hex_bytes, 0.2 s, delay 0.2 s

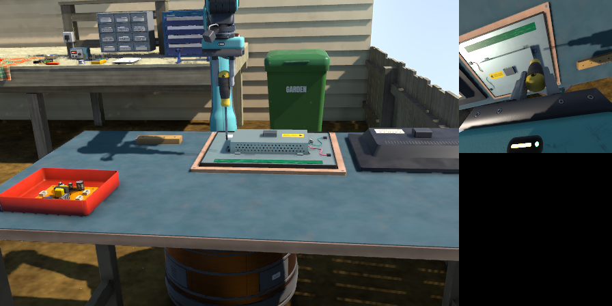R -22 221 1227, -1 100 1, -98 -1 19, 31. Base. Camera 1296, -1 33 94, 100 4 0

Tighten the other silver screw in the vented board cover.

80280680680180C7F7FFF800800800
